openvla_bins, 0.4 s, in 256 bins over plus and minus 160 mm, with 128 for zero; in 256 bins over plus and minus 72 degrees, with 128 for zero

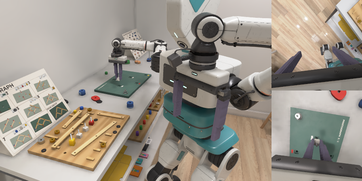R -127 -95 1552, 2 91 42, -91 -16 38, 21. L 165 90 585, 1 90 43, -56 -35 75, 128. Base. Camera 1442, -2 -90 -43

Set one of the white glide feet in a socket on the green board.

130 132 135 128 128 128 1 128 128 128 128 128 128 255 128 128 128
